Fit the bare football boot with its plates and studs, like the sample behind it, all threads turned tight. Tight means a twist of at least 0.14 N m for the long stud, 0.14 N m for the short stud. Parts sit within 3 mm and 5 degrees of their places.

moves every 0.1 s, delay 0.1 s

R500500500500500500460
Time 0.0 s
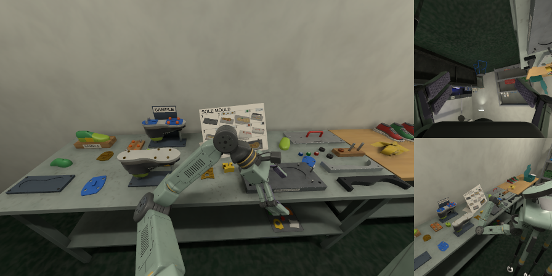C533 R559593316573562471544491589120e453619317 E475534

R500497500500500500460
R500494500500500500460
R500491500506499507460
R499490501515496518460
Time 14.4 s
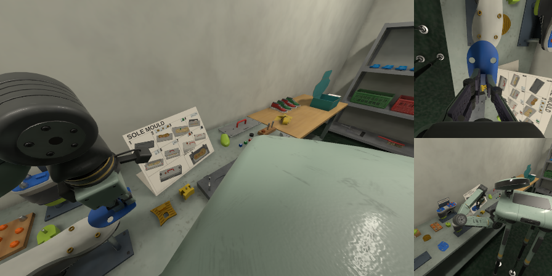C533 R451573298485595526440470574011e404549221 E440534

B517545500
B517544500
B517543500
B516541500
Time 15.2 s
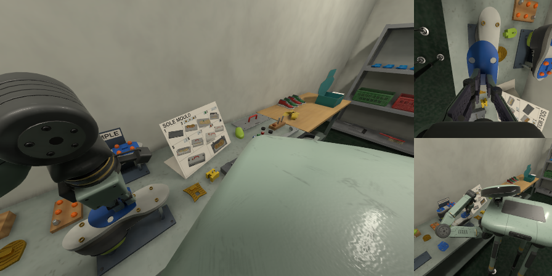C533 R452573298485595527440470574011e404549221 E440534

B510527500
B509524500
B507519500
B506516500
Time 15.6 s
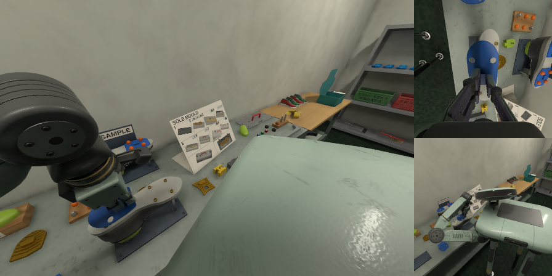C533 R451573298485595527440470574011e405549222 E440534

B504511500
B503507500
hold
hold
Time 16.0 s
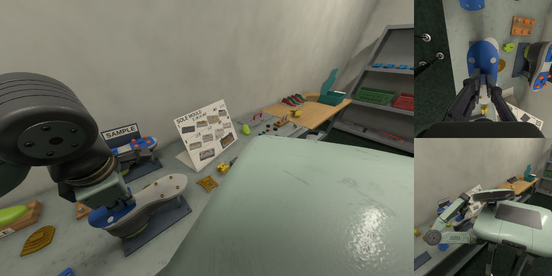C533 R451573298485595527440470574011e404549221 E440534

hold
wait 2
E502501
E519505
E549512
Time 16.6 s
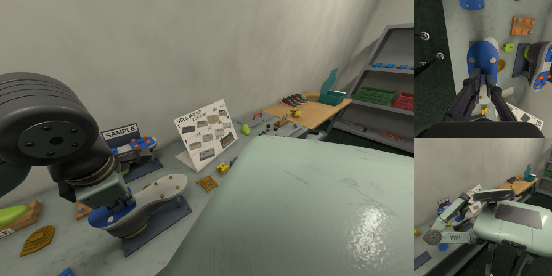C533 R452573298485595527441470575011e404549221 E441534

E584520
E612526
E627529
E626529
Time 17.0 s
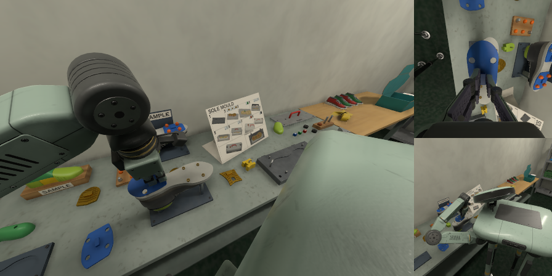C537 R473571310493595530464470588011e405548249 E457538

E608525
E577518
hold
hold
